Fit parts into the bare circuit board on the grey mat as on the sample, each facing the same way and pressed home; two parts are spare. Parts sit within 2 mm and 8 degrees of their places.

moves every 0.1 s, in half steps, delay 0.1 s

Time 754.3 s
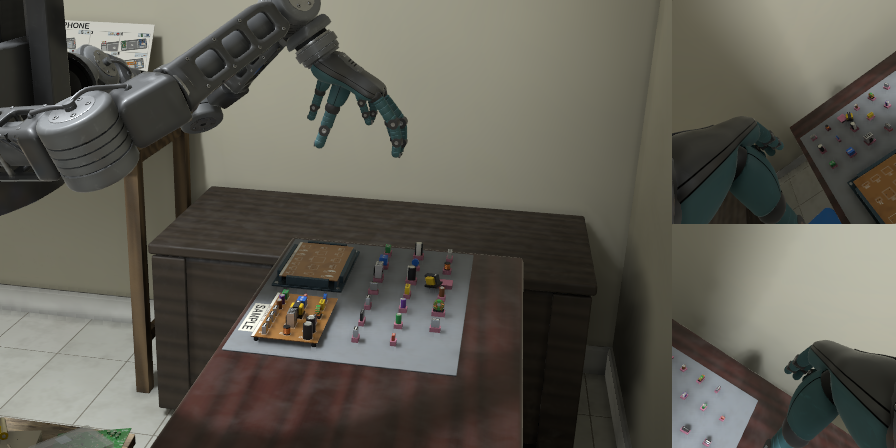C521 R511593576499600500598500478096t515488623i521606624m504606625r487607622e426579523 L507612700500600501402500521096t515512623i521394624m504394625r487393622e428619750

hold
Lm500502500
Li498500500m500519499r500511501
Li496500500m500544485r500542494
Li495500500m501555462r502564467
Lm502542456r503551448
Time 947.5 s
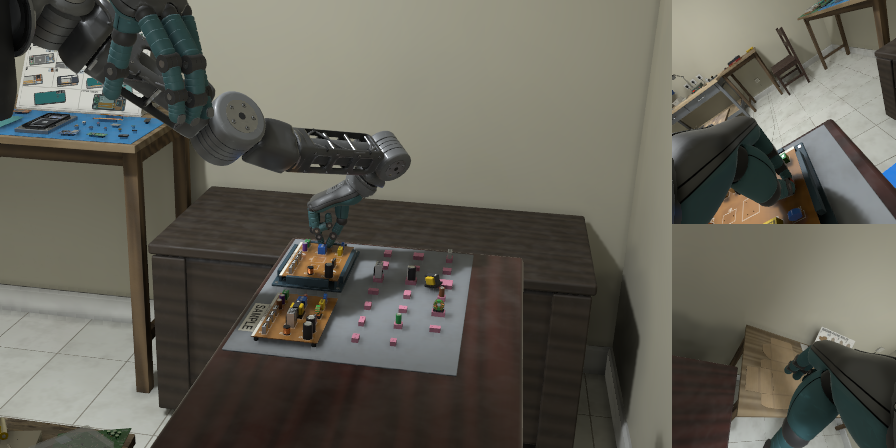C521 R460551452499600500578500437096t515488623i521606624m504606625r487607622e360537443 L500670677494600503599507486000t515460624i516445626m507455563r490457555e459599620

L500506500
Lt505486495i503516494
L503504498
L504502495
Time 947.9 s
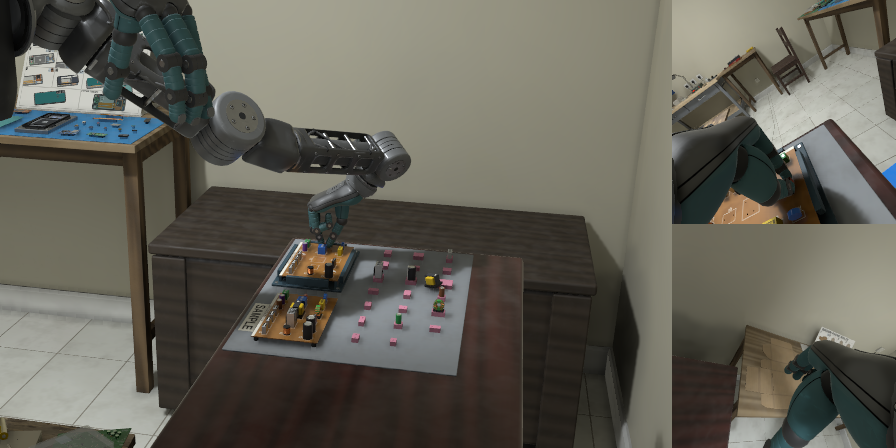C521 R460551452499600500578500437096t515488623i521606624m504606625r487607622e360537443 L501670677494600503599507486000t515459624i517445626m507455563r490457555e459599620

hold
L502500499
hold
L500502500
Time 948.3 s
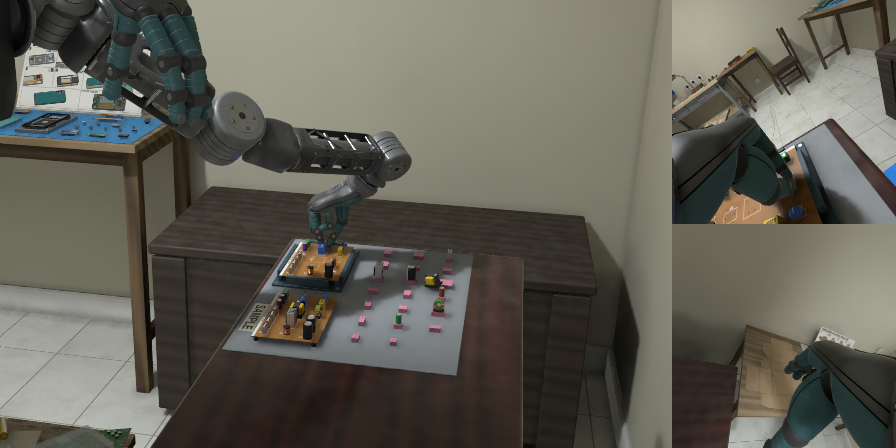C521 R460551452499600500578500437096t515488623i521606624m504606625r487607622e360537443 L501670676494600503599507486000t517460624i517445626m507455563r490457555e459599620

L500504500
L500506500
hold
L502506499
L501504494
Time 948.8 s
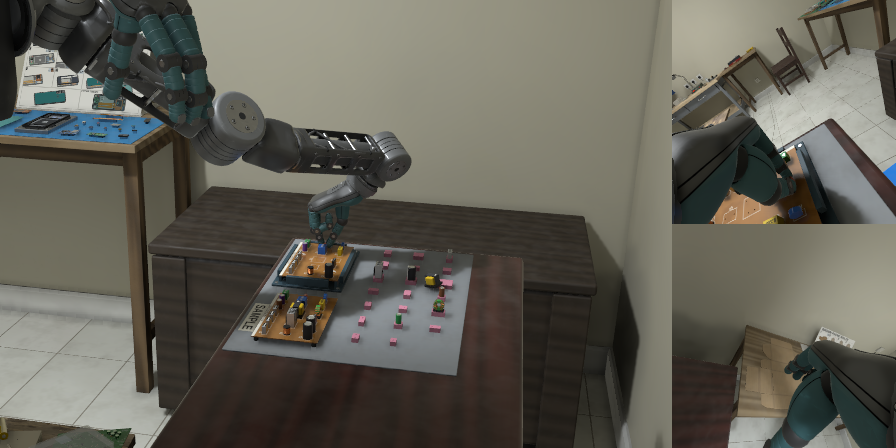C521 R460551452499600500578500437096t515488623i521606624m504606625r487607622e360537443 L501670676494600503599507486000t517459624i517445626m507455563r490457555e459599620

L499504496
L499504498t502487495i502518493
L500504500
L500506500
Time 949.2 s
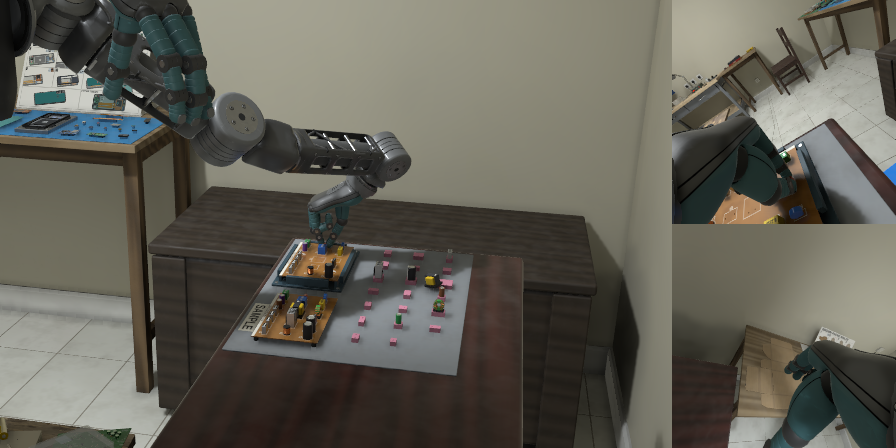C521 R460551452499600500578500437096t515488623i521606624m504606625r487607622e360537443 L501670676494600503599507486000t517460624i516445626m507455563r490457555e459599619

hold
L499508498
L498506497
L497504492
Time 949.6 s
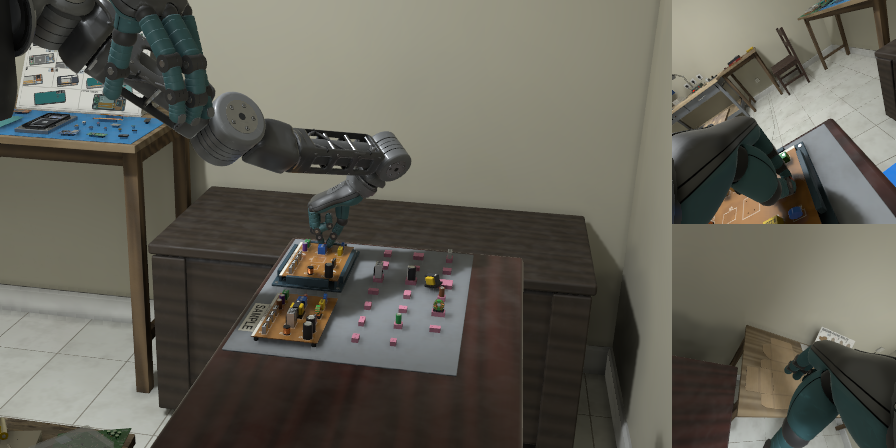C521 R460551452499600500578500437096t515488623i521606624m504606625r487607622e360537443 L501670677494600503599507486000t517460624i516445626m507455563r490457555e459599619

L497504492
L497502492t500487495
L496502493
L497504495
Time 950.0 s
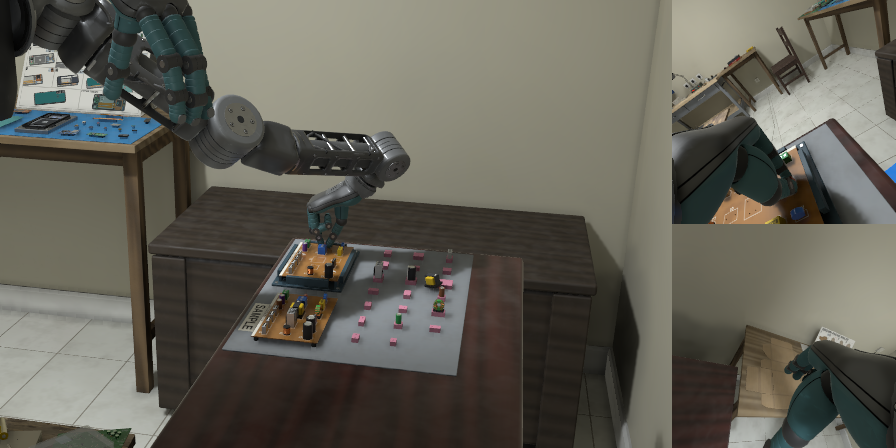C521 R460551452499600500578500437096t515488623i521606624m504606625r487607622e360537443 L500669676494600504599506486000t518461624i516446626m507455563r490457555e458600618

L499506496
hold
L498508494
hold
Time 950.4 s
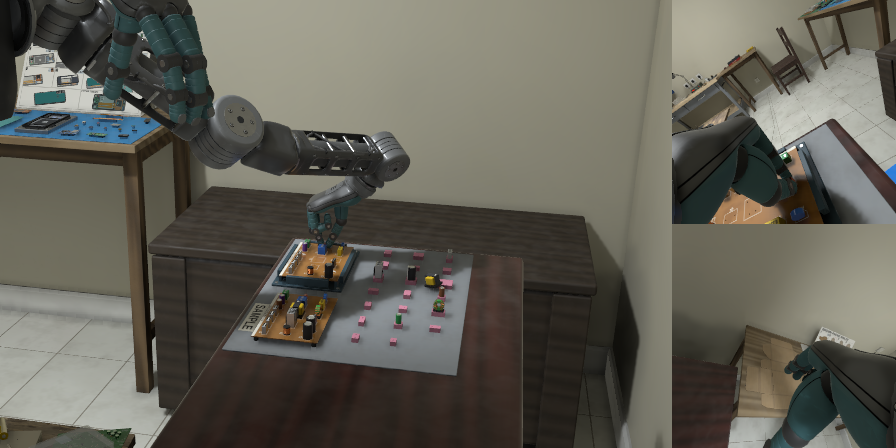C521 R460551452499600500578500437096t515488623i521606624m504606625r487607622e360537443 L500670676494600504599506486000t517461624i516446626m507455563r490457555e458600618

L496506493
L496504493
L496504493
L495502496t499485494
L496502498
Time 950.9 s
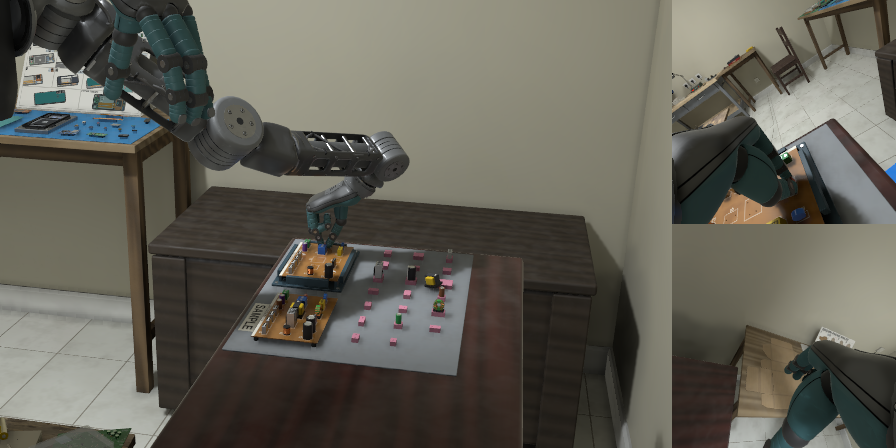C521 R460551452499600500578500437096t515488623i521606624m504606625r487607622e360537443 L500669676494600504599506486000t518462624i516447626m507455563r490457555e458601617

L498504497
L498506497
L498508497
L498508497
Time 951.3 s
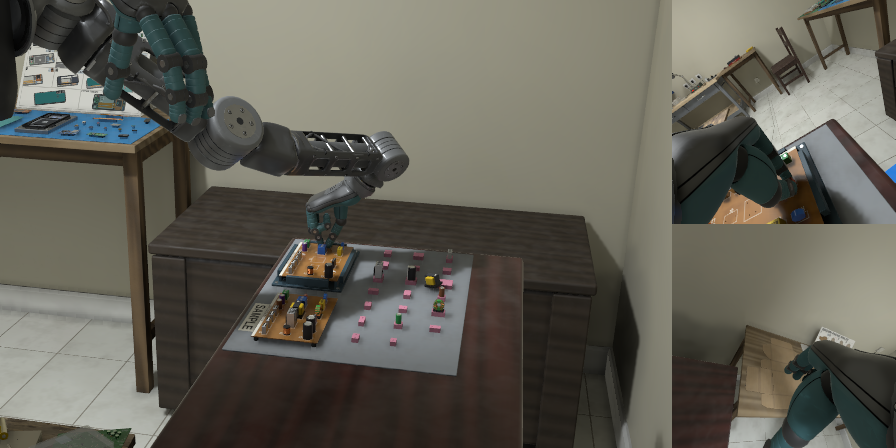C521 R460551452499600500578500437096t515488623i521606624m504606625r487607622e360537443 L500670676494600504599506486000t517462624i516447626m507455563r490457555e458600618

L496508498
L493506497
L494504499
L494504499
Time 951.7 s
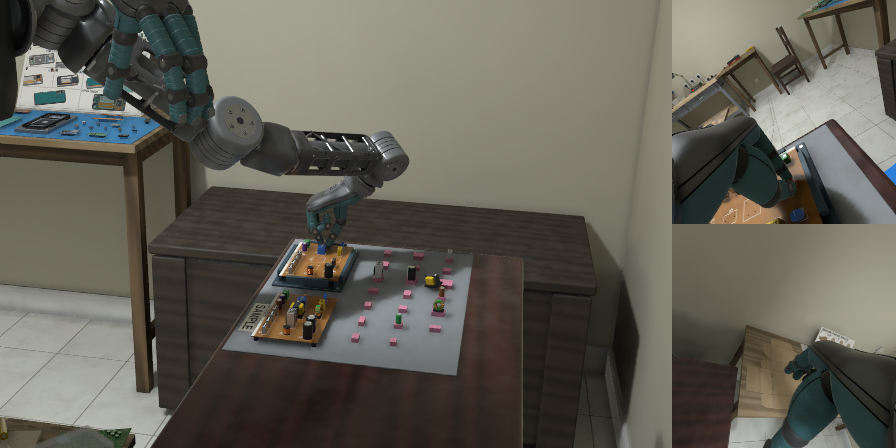C521 R460551452500600500578500437096t515488623i521606624m504606625r487607622e360537443 L500670676494600504599506486000t516462624i516447626m507455563r490457555e458601618

hold
L494504499
hold
hold
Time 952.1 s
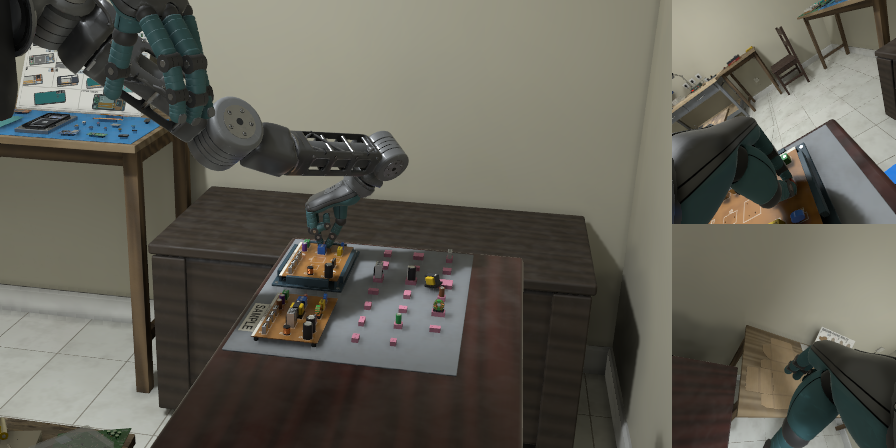C521 R460551452499600500578500437096t515488623i521606624m504606625r487607622e360537443 L499670676494600503599506486000t516462624i516447626m507455563r490457555e458601618

Lt499492497i501508497
L494506499t500499500i500499500
Lt500502500i500498500
L496506498t500504500i499496500
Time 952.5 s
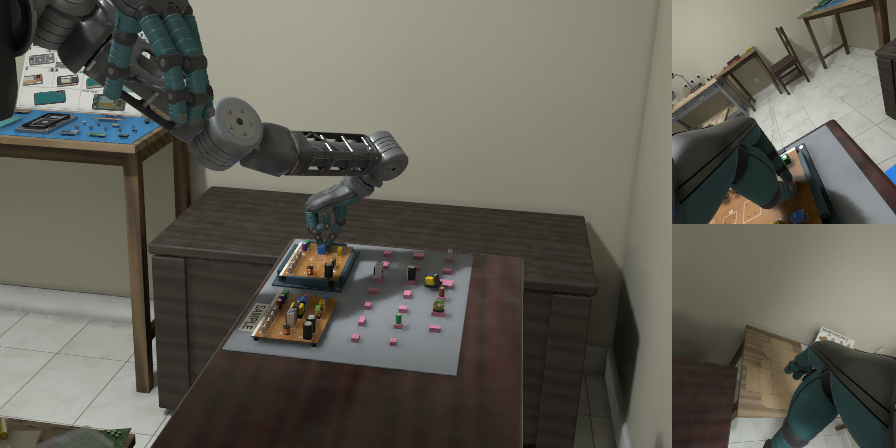C521 R460551452500600500578500437096t515488623i521606624m504606625r487607622e360537443 L499670676494600503599506486000t516463624i516447626m507455563r490457555e458601618

Lt500504500i499496500
hold
Lt501504501i500498500
L497494499
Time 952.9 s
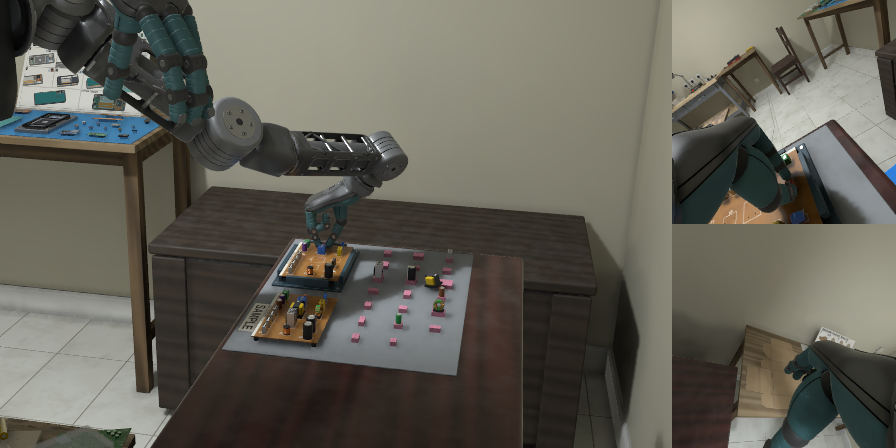C521 R460551452499600500578500437096t515488623i521606624m504606625r487607622e360537443 L499670676494600503599506486001t516465624i516443626m507455563r490457555e458601618

L497478499t501504501
L500476500498492497500t500501500i500498500m500500502r500501502
L504486502496480491500t499497500i500502500m500501511r500503510
L502496503497482492500t498494500i500505500r500503510
